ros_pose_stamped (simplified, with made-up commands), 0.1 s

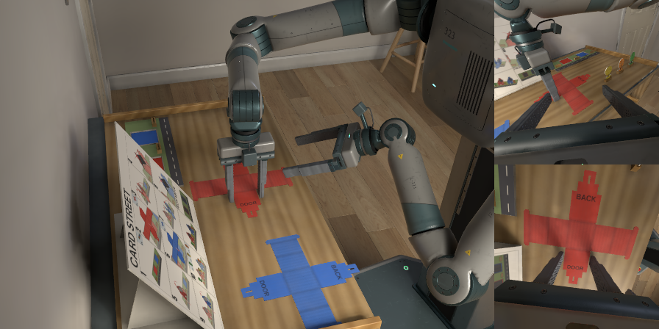R 556 -176 23, 0 0 -100, -98 18 0, 65. L 417 -186 92, 69 -58 -42, -64 -76 0, 128. Base. Camera 956 751 908, -31 -72 -62, -92 40 0
right_pose: {position: {x: 0.5564, y: -0.1758, z: 0.0225}, orientation: {x: 0.642, y: -0.767, z: 0.000, w: 0.000}}
right_gripper: {position: 0.0654}
left_pose: {position: {x: 0.4168, y: -0.1864, z: 0.0924}, orientation: {x: 0.792, y: -0.290, z: 0.506, w: 0.183}}
left_gripper: {position: 0.1280}
base: {forward: 0.0000, left: 0.0000, turn_left: 0.000}

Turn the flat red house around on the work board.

right_pose: {position: {x: 0.5560, y: -0.1754, z: 0.0196}, orientation: {x: 0.642, y: -0.766, z: 0.000, w: 0.002}}
right_gripper: {position: 0.0642}
left_pose: {position: {x: 0.4174, y: -0.1863, z: 0.0923}, orientation: {x: 0.792, y: -0.290, z: 0.505, w: 0.183}}
base: {forward: 0.0000, left: -0.0001, turn_left: 0.000}
